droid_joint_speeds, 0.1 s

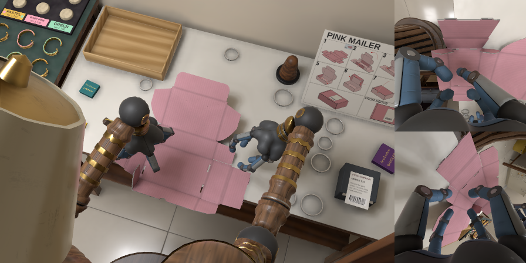R joints 26 21 -20 69 40 -106 -97, 607 -218 917, -23 56 -79, 0 82 58, 61, tips 0 -40 179, 40 0 179, 0 40 179, -40 0 179. L joints -16 1 -4 107 0 -107 -117, 510 89 954, 0 0 -100, 72 69 0, 15, tips 0 0 178, 34 0 132, 0 -35 132, -35 0 132. Torso joints 623. Base. Camera 54 -245 2301, 39 13 -91, 30 -95 -1

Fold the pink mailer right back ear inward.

[0.25, -0.45, 0.39, 0.37, 0.35, 0.55, 0.02, 0.69, 0.000, 0.000, 0.000, 0.000, 0.000, 0.000, 0.000, 0.000, 0.000, 0.000, 0.000, 0.000, 0.00, 0.00, 0.00, 0.00, 0.00, 0.00, 0.00, 0.92, 0.000, 0.000, 0.000, 0.000, 0.000, 0.000, 0.000, 0.000, 0.000, 0.000, 0.000, 0.000, 0.000, 0.000, 0.000, 0.00]
